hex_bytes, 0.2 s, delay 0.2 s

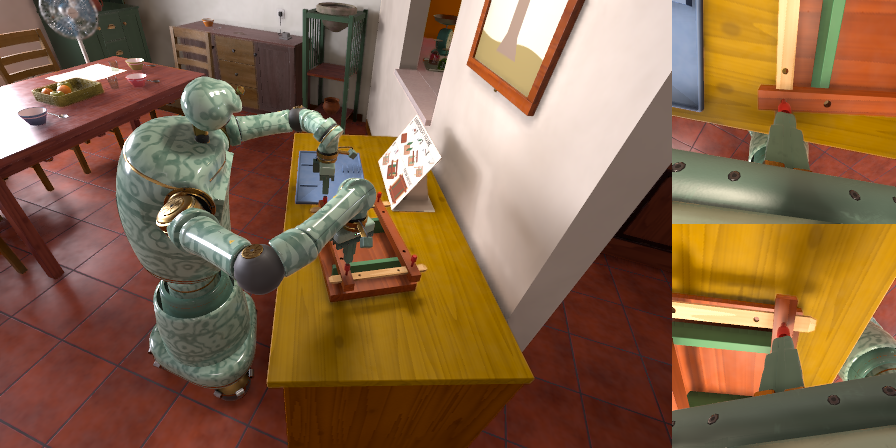R 74 658 649, 0 100 1, -84 0 -54, 0. L 5 658 966, 0 100 0, 5 0 -100, 0. Base. Camera 851, 4 64 77, 100 -6 0

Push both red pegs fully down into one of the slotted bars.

80C7FC852800800800FFF8067FF853800800800FFF800800800
